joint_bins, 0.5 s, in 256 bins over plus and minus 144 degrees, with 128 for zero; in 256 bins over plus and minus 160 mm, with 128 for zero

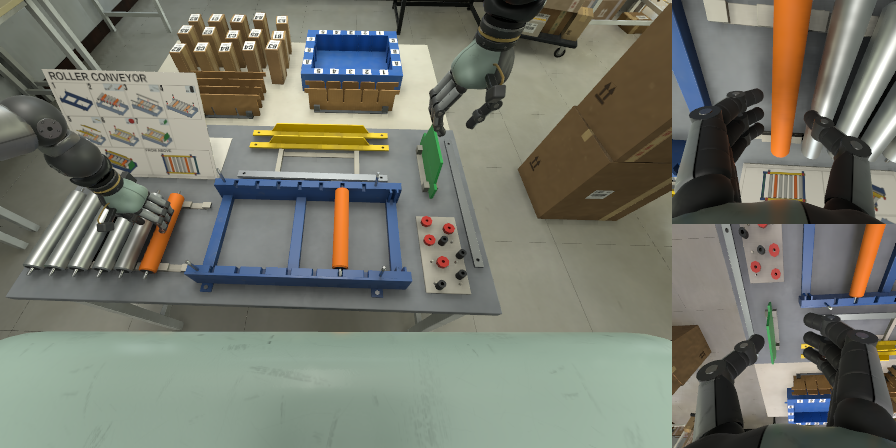R joints 132 32 -130 95 -72 33 56, 564 -239 320, 1 0 -100, 0 100 0, 45, tips 0 -32 145, 23 31 146, 0 31 146, -23 31 146. L joints 104 70 -125 95 -68 3 22, 470 483 83, 0 0 -100, 3 100 0, 47, tips 0 33 145, 23 -32 147, 0 -32 147, -23 -31 147. Torso joints 747. Base. Head 0 60. Camera 122 1 677, 50 0 -87, 0 -100 0

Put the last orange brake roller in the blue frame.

128 128 128 128 128 128 128 92 128 128 128 128 128 128 128 128 128 128 128 128 124 127 128 126 132 127 128 95 128 128 128 128 128 128 128 128 128 128 128 128 128 128 128 128 128 128
